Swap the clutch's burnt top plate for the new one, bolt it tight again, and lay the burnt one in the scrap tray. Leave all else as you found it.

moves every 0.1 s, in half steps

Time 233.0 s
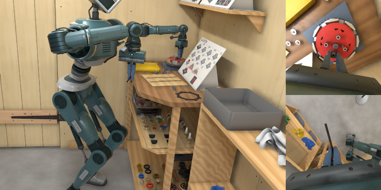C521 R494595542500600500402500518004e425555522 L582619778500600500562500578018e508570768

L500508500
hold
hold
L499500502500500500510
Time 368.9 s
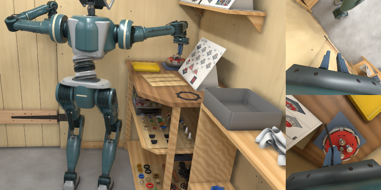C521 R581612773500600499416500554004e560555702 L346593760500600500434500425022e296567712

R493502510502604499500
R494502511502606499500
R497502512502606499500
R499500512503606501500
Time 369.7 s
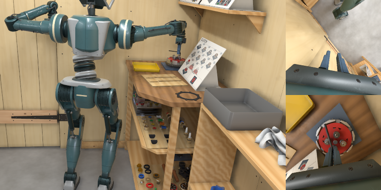C521 R580612777500600500536500593004e559555706 L346593760500600500434500425022e296567712

hold
R501500502500508500500
hold
hold
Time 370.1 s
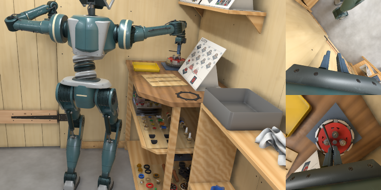C521 R580612777500600500540500592005e559555706 L346593760500600500434500425022e296567712

R500500500500488500500
R499500498500472500500
R500498496500470500500
R499494498500474500500
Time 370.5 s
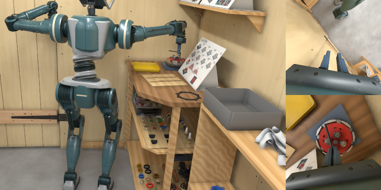C521 R580612777500600500526500597004e559555705 L346593760500600500434500425022e296567712

R500482500
R499472503499488498500
R496476506499458498500
R494488507500424500500
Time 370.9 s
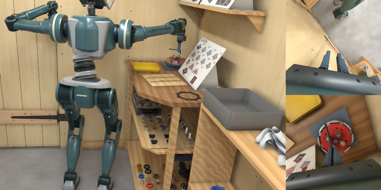C521 R579607778500600500507500600004e558554706 L346593760500600500434500425022e296567712

R496496506500404500500e497494503
R499498507500398500500
R497498508500396500500
R495500509499396498500
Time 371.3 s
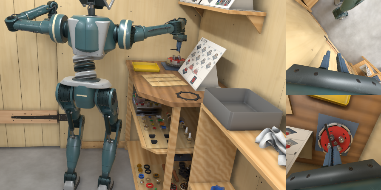C521 R579607779500600500439500579004e558554707 L346593760500600500434500425022e296567712

R495500509499396498500
R496500511500396500500
R496500511498396501500e494498511
R495500509499396498500e496492511
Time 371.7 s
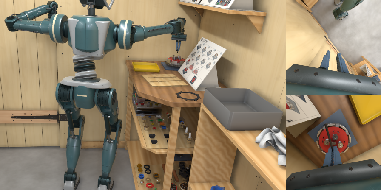C521 R578607781500600500401500514004e557554710 L346593760500600500434500425022e296567712

R495500509500396500500
R495500509500396500500
R496500511500396500500
R496500511499396498500
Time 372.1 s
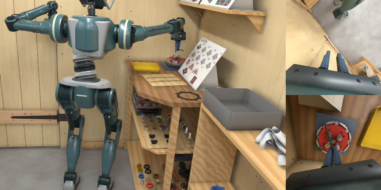C521 R577607783500600500419500442004e556554711 L346593760500600500434500425022e296567712

R495500509499396498500
R495500509500396500500
R495500509498396501500e494496511
R497500508497400499500
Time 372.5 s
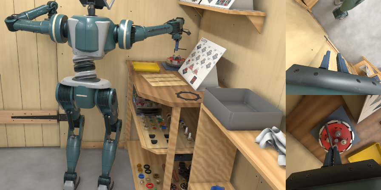C521 R576607785500600500482500402004e556554713 L346593760500600500434500425022e296567712

R497500508500414500500
R498500505500434500500
R499500503500464500500
R499500503500488500500
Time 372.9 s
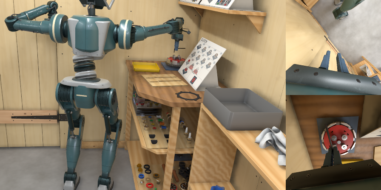C521 R575607786500600500530500405004e555554715 L346593760500600500434500425022e296567712

hold
hold
R499508498500500500500
R499518498500498500500
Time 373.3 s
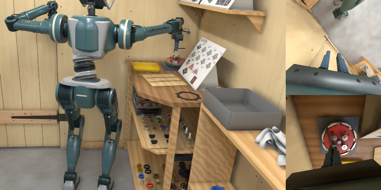C521 R575607786500600500530500405004e555554715 L346593760500600500434500425022e296567712

R501520497
R500516500
R500514500
R500512500
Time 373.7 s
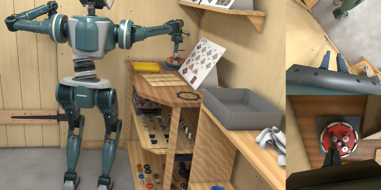C521 R575611786500600500531500405004e556556714 L346593760500600500434500425022e296567712

hold
hold
R501504497500526500500
R501504493500556500500
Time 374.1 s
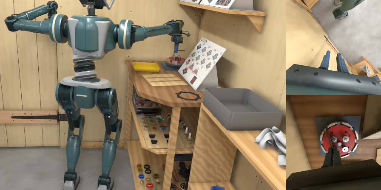C521 R575611786500600500525500403004e556556714 L346593760500600500434500425022e296567712

R500502491500582500500
R500502489500596500500e504494489
R497502488500602500500e504494485
R495502489501604502500e505496487
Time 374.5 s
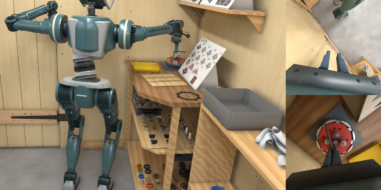C521 R575611784500600500469500405004e557555712 L346593760500600500434500425022e296567712

R491502491501604502500
R490502493500604500500
R489502494500604500500
R489502496501602502500
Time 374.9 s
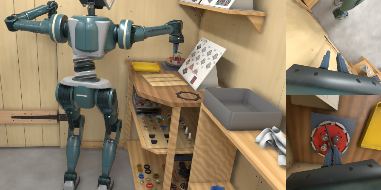C521 R574612782501600500408501462004e558555709 L346593760500600500434500425022e296567712

R488502499501602502500
R487502501501604502500e499494498
R488502503500604500500e498494501
R489502505500604500500e497494503
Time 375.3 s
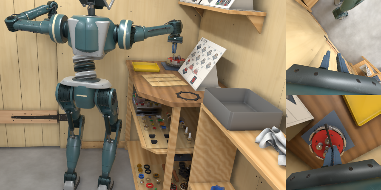C521 R571612782500600500406500535004e558555709 L346593760500600500434500425022e296567712

R491502509501604502500e496494506
R493502510501604502500
R494502511500604500500
R497502512502604499500
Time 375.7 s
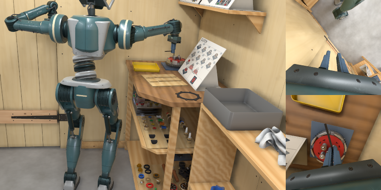C521 R569612784500600499456501590004e557554711 L346593760500600500434500425022e296567712

R499502512502604499500
R501500513502602499500
R502500510500588500500
R503500507500566500500e494492511
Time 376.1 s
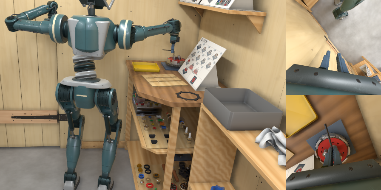C521 R569612786500600499525501597004e556554713 L346593760500600500434500425022e296567712

R504500505502536499500
R503500501502516499500
hold
hold
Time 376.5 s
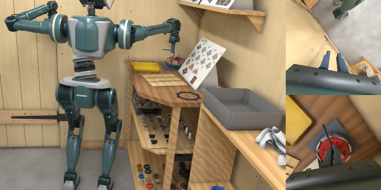C521 R569612786500600500538500592005e555553713 L346593760500600500434500425022e296567712

R502500499500488500500
R501500497500472500500
R501498497500472500500
R501494497500476500500
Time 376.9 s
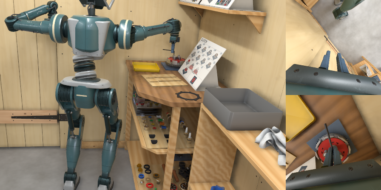C521 R569612786500600500524500597004e556553713 L346593760500600500434500425022e296567712

R502482499499486498500
R504474498499488498500
R505476502500464500500
R510486502500434500500
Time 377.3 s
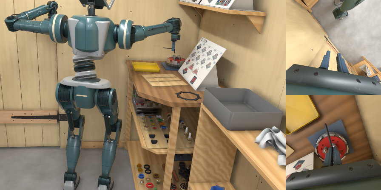C521 R570607786500600500508500600004e556552713 L346593760500600500434500425022e296567712

R512494501500414500500
R512498501500404500500
R512500501499402498500e498498505
R514500502499402498500e496496506
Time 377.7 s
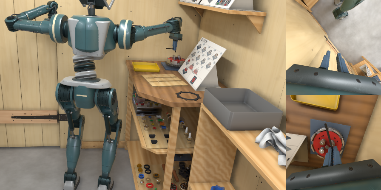C521 R572607786500600500444500583004e555552713 L346593760500600500434500425022e296567712

R514500502500402500500e498500505
R514500502500402500500e498502505
R514500502499402498500
R514500502499402498500
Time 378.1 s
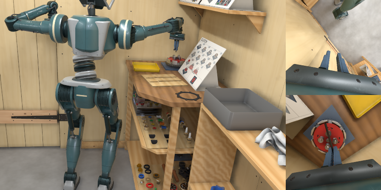C521 R575607786500600500403500525004e555553715 L346593760500600500434500425022e296567712

R514500502500402500500
R516500502500402500500
R514500502499402498500
R514500502499400498500
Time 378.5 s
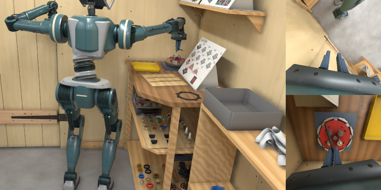C521 R579607787500600500411500455004e554554716 L346593760500600500434500425022e296567712

R514500502499400498500
R516500502497402499500
R514500502498402501500e492498512
R514500502500402500500e495496509
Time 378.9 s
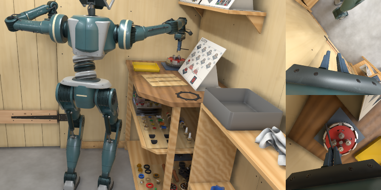C521 R582607787500600500463500407004e553555718 L346593760500600500434500425022e296567712

R513498501499402498500
R513500501499406498500
R512500501500420500500
R510500502500440500500
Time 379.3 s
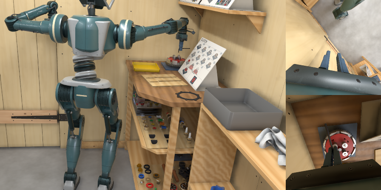C521 R584607787500600500529500404004e553555720 L346593760500600500434500425022e296567712

R504500500499468498500
hold
R500498500500498500500
hold
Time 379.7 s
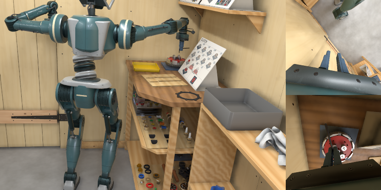C521 R585607787500600500542500409004e552555720 L346593760500600500434500425022e296567712

hold
R500512500
R497520499500498500500
R499522498
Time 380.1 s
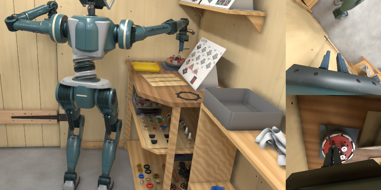C521 R585608787500600500543500410004e553556720 L346593760500600500434500425022e296567712

R500516500
R500514500
R498510501
R498506501
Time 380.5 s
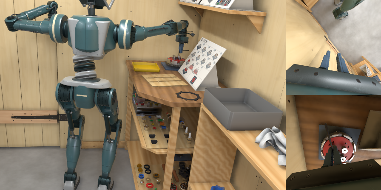C521 R585612787500600500543500410004e553557720 L346593760500600500434500425022e296567712

hold
hold
R501502497500526500500
R502502495501556502500
R500504491501582502500
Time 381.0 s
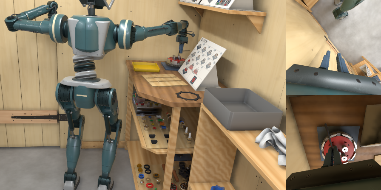C521 R585612787500600500525500403004e553557719 L346593760500600500434500425022e296567712

R500502489501596502500
R497502488501602502500e507490486
R495502489501604502500e507492486
R493502490500604500500
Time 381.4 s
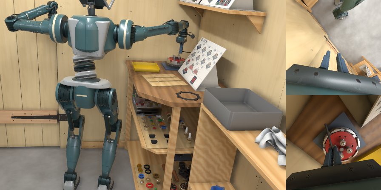C521 R585612784500600500454500411004e555556716 L346593760500600500434500425022e296567712

R491502491500604500500
R490502493501604502500
R489502494501602502500
R488502497501602502500
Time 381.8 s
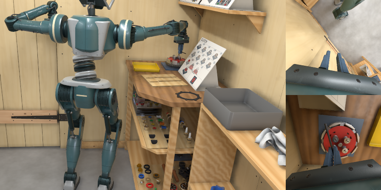C521 R583612783501600500406501467004e556556713 L346593760500600500434500425022e296567712

R487502499501604502500
R488502503501604502500e498492501
R489502505501604502500
R490502507501602502500
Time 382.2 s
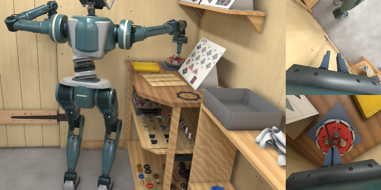C521 R581612783500600500409500542004e556555713 L346593760500600500434500425022e296567712

R491502509501602502500
R493502510500604500500
R496502511502604499500
R499502512502604499500
